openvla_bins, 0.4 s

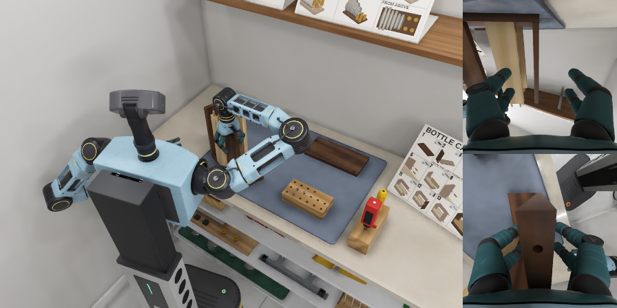R -5 -35 1556, 8 71 70, -86 40 -31, 42, tips 18 -29 131, 19 29 131, -19 29 131, -19 -29 131. L -206 -19 1707, 85 -42 32, -52 -57 63, 86, tips 19 51 131, 19 -51 131, -19 -51 131, -19 51 131. Base. Camera 1291, -8 -70 -71

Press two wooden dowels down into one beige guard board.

123 88 89 128 128 128 96 128 128 128 128 128 128 128 128 128 128 128 128 128 128 128 128 128 128 197 128 128 128 128 128 128 128 128 128 128 128 128 128 128 128
